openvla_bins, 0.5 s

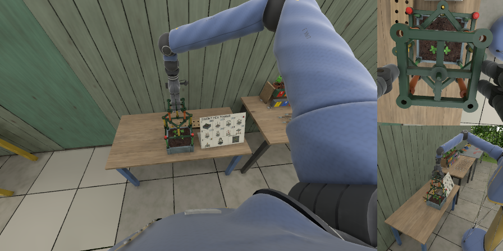R -85 -153 852, 1 64 77, 12 76 -64, 111, tips 0 -69 177, 15 65 178, -15 65 178. Base. Camera 1040, 0 -65 -76

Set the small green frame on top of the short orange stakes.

127 130 131 130 127 129 161 128 128 128 128 128 128 128 128 128 128 128 128
